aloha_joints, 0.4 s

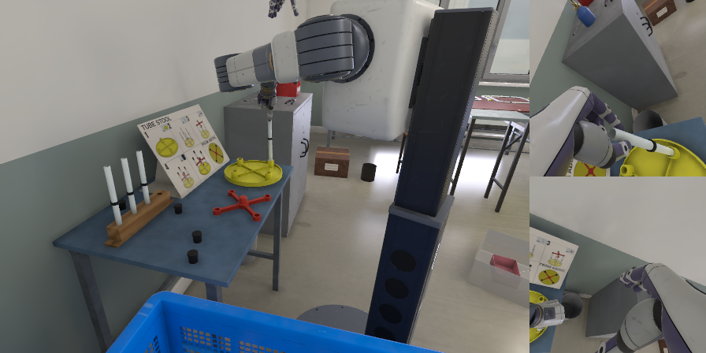R joints 120 55 -77 91 -94 98 -144, 544 -307 1373, 0 0 -100, 100 0 0, 96, tips 15 -12 123, 21 106 124, 4 106 125, -13 107 122, -28 104 102. L joints 78 -13 -89 60 59 -54 29, 565 -259 982, 4 1 -100, -63 77 -2, 5, tips 15 -31 125, 16 -58 125, 7 -45 66, -10 -42 59, -22 -41 53. Torso joints 760. Base. Camera -217 753 1273, 57 -71 -41, -78 -63 1
[1.368, -0.229, -1.559, 1.044, 1.032, -0.936, 0.498, 0.05, 0.015, -0.031, 0.125, 0.016, -0.058, 0.125, 0.007, -0.045, 0.066, -0.010, -0.042, 0.059, -0.022, -0.041, 0.053, 2.103, 0.954, -1.339, 1.591, -1.634, 1.711, -2.516, 1.00, 0.015, -0.012, 0.123, 0.021, 0.106, 0.124, 0.004, 0.106, 0.125, -0.013, 0.107, 0.122, -0.028, 0.104, 0.102, 0.760, 0.000, 0.000, 0.000]

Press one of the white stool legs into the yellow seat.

[1.353, -0.223, -1.570, 1.065, 1.007, -0.931, 0.524, 0.00, 0.016, -0.038, 0.123, 0.017, -0.051, 0.124, 0.007, -0.045, 0.066, -0.010, -0.042, 0.058, -0.021, -0.041, 0.053, 2.103, 0.954, -1.339, 1.591, -1.634, 1.711, -2.516, 1.00, 0.015, -0.012, 0.123, 0.021, 0.106, 0.124, 0.004, 0.106, 0.125, -0.013, 0.107, 0.122, -0.028, 0.104, 0.102, 0.760, 0.000, 0.000, 0.000]
